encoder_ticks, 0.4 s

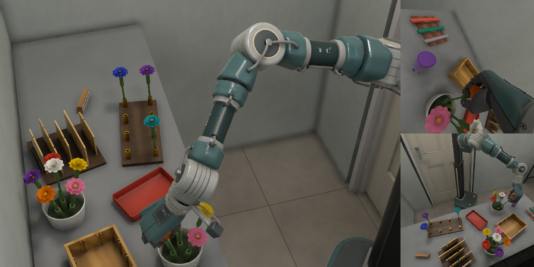R joints -61 131 30 71 91 -56 46, 592 -483 177, -35 -13 -93, 81 -54 -23, 8, tips 14 34 124, 21 57 126, 4 57 125, -13 52 122, -27 54 109. Torso joints 723. Base. Camera 1273 -33 1318, -63 -33 -71, -46 89 0
1351,3542,2389,2851,3084,1405,2574,8,14,34,124,21,57,126,4,57,125,-13,52,122,-27,54,109,723,0,0,2048

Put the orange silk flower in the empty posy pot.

1338,3537,2387,2847,3080,1420,2574,5,15,36,124,21,55,125,4,56,124,-13,53,122,-27,54,109,723,0,0,2048
